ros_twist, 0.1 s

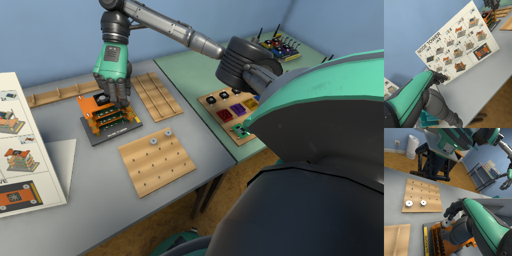R 493 -227 121, -2 2 -100, -67 75 2, 29, tips 15 24 125, 24 69 125, 6 69 126, -10 40 66, -21 39 59. L 383 372 213, 0 0 -100, -88 48 0, 96, tips 15 12 123, 21 -106 124, 4 -106 125, -13 -107 122, -28 -104 102. Base. Head -46 46. Camera 112 -58 483, 38 -50 -78, -71 -70 9

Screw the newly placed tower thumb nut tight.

right_twist: {linear: {x: 0.000, y: 0.000, z: 0.005}, angular: {x: 0.00, y: 0.00, z: 0.00}}
right_gripper: {position: 0.024}
right_thumb: {thumb_x: -0.004, thumb_y: 0.038, thumb_z: 0.003}
right_index: {index_x: -0.005, index_y: -0.026, index_z: 0.000}
right_middle: {middle_x: 0.000, middle_y: -0.030, middle_z: 0.000}
right_ring: {ring_x: 0.000, ring_y: 0.000, ring_z: 0.000}
right_little: {little_x: 0.000, little_y: 0.000, little_z: 0.000}
left_twist: {linear: {x: 0.000, y: 0.000, z: 0.000}, angular: {x: 0.00, y: 0.00, z: 0.00}}
left_gripper: {position: 0.096}
left_thumb: {thumb_x: 0.000, thumb_y: 0.000, thumb_z: 0.000}
left_index: {index_x: 0.000, index_y: 0.000, index_z: 0.000}
left_middle: {middle_x: 0.000, middle_y: 0.000, middle_z: 0.000}
left_ring: {ring_x: 0.000, ring_y: 0.000, ring_z: 0.000}
left_little: {little_x: 0.000, little_y: 0.000, little_z: 0.000}
cmd_vel: {linear: {x: 0.000, y: 0.000}, angular: {z: 0.00}}
head: {pan: 0.00, tilt: 0.00}
